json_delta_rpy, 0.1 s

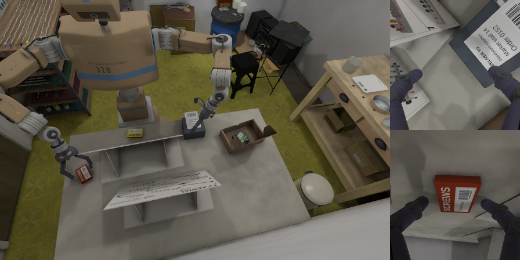R 510 -253 25, 48 22 -85, -42 91 0, 74, tips 0 -45 146, 0 45 147. L 432 352 142, 6 -41 -91, -71 62 -33, 94, tips 0 55 146, 0 -55 147. Base. Camera 936 176 973, -49 17 -85, 23 97 6

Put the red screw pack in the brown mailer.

{"right": {"position": {"x": 1.0, "y": 0.5, "z": -3.3}, "grip": 0.59}}
